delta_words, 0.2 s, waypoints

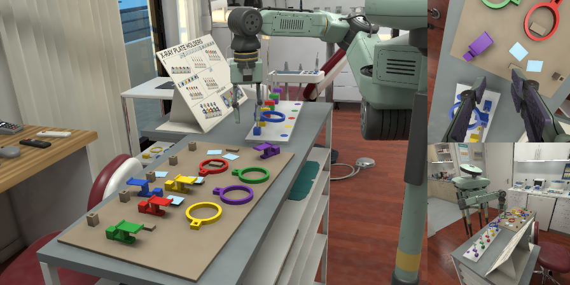R 68 351 1088, -1 100 0, -100 -1 3, 42. Base. Camera 468, -3 37 93, 100 7 0

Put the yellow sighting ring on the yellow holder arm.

R left 30 down 6 near 80 ccw 18 B500500500
